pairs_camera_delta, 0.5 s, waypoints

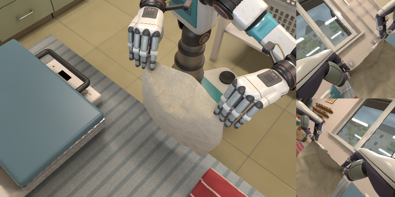R 3 -83 715, -11 95 28, -14 26 -96, 0, tips 16 49 121, 24 57 122, 4 46 122, -12 48 119, -28 50 106. L 156 31 633, -56 69 46, 69 7 72, 0, tips 16 -39 121, 21 -52 120, 5 -45 122, -12 -48 120, -28 -49 106. Camera 792, 0 -58 -81

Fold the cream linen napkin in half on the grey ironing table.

R: position x=-41 y=+76 z=+29 rotation rx=+4.1 ry=+0.8 rz=-0.5 thumb thumb_x=+6 thumb_y=+33 thumb_z=-24 index index_x=-5 index_y=-22 index_z=-10 middle middle_x=+2 middle_y=-10 middle_z=-6 ring ring_x=+0 ring_y=+1 ring_z=+0 little little_x=+0 little_y=+1 little_z=+0 | L: position x=-41 y=+76 z=+29 rotation rx=+2.1 ry=+3.4 rz=-2.3 thumb thumb_x=+5 thumb_y=-35 thumb_z=-22 index index_x=-2 index_y=+22 index_z=-11 middle middle_x=+0 middle_y=+9 middle_z=-6 ring ring_x=+0 ring_y=+0 ring_z=+0
